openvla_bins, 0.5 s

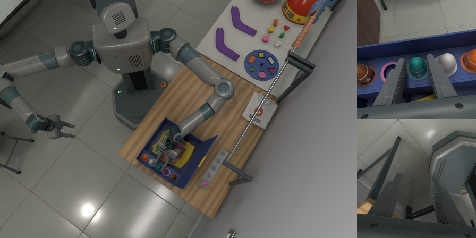R -637 74 1512, 33 22 92, -17 -94 29, 51. L -112 278 1471, -40 77 49, -83 -53 16, 38. Base. Camera 1586, 1 -30 -95

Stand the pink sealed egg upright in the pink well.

128 128 128 128 128 128 101 132 114 104 128 128 128 76 128 128 128
